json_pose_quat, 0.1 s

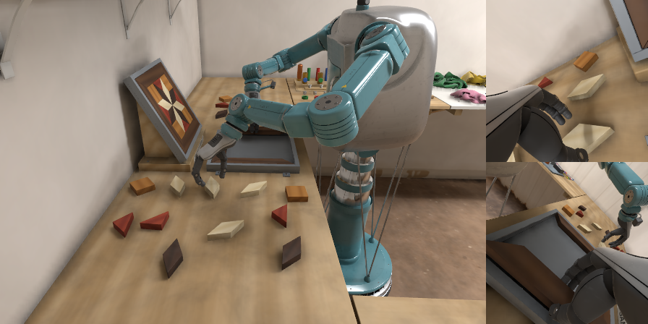R 403 -58 54, 1 1 -100, 0 100 1, 34, tips 15 23 124, 21 72 125, 4 73 125. L 525 326 45, 0 0 -100, -82 -57 0, 52, tips 15 -13 124, 21 -80 125, 4 -80 125. Base. Camera 390 1122 519, 5 -88 -47, -100 -5 0
{"right": {"position": [0.403, -0.058, 0.054], "rotation": [0.003, -0.001, 1.000, 0.003], "gripper": 0.034, "thumb": [0.015, 0.023, 0.124], "index": [0.021, 0.072, 0.125], "middle": [0.004, 0.073, 0.125]}, "left": {"position": [0.525, 0.326, 0.045], "rotation": [0.001, -0.885, 0.466, 0.001], "gripper": 0.052, "thumb": [0.015, -0.013, 0.124], "index": [0.021, -0.080, 0.125], "middle": [0.004, -0.080, 0.125]}, "base": [0.000, 0.000, 0.000]}

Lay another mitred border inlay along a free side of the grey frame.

{"right": {"position": [0.403, -0.058, 0.050], "rotation": [0.004, -0.001, 1.000, 0.005], "gripper": 0.020, "thumb": [0.017, 0.041, 0.120], "index": [0.020, 0.060, 0.122], "middle": [0.004, 0.067, 0.124]}, "left": {"middle": [0.004, -0.080, 0.124]}}
